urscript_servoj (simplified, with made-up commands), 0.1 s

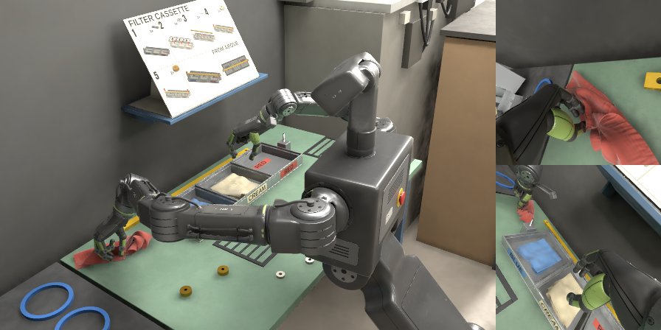R joints 77 61 -62 126 63 -74 45, 466 -187 184, 14 5 -99, 93 33 15, 40, tips 15 20 125, 24 75 126, 6 74 126, -10 40 66, -22 39 60. L joints 87 20 -102 54 61 -79 81, 651 239 18, -16 5 -99, -72 -69 8, 13, tips 15 -32 124, 23 -60 125, 6 -61 125, -10 -40 66, -21 -39 60. Torso joints 366. Base. Camera -305 994 915, 47 -74 -48, -86 -52 -5
right: servoj([1.3402, 1.0617, -1.0756, 2.2075, 1.1011, -1.2970, 0.7801])
right: rq_move(150)
right: set_thumb([0.015, 0.020, 0.125])
right: set_index([0.024, 0.075, 0.126])
right: set_middle([0.006, 0.074, 0.126])
right: set_ring([-0.010, 0.040, 0.066])
right: set_little([-0.022, 0.039, 0.060])
left: servoj([1.5130, 0.3538, -1.7741, 0.9400, 1.0664, -1.3836, 1.4074])
left: rq_move(219)
left: set_thumb([0.015, -0.032, 0.124])
left: set_index([0.023, -0.060, 0.125])
left: set_middle([0.006, -0.061, 0.125])
left: set_ring([-0.010, -0.040, 0.066])
left: set_little([-0.021, -0.039, 0.060])
set_torso([0.366])
set_base([0.000, 0.000, 0.0000])

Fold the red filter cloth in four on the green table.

right: servoj([1.3404, 1.0604, -1.0759, 2.2065, 1.1007, -1.2977, 0.7801])
right: set_little([-0.021, 0.039, 0.060])
left: servoj([1.5120, 0.3817, -1.7775, 0.9772, 1.0662, -1.3882, 1.4168])
left: rq_move(214)
left: set_index([0.023, -0.063, 0.126])
left: set_little([-0.021, -0.039, 0.059])
set_base([0.000, 0.000, -0.0001])
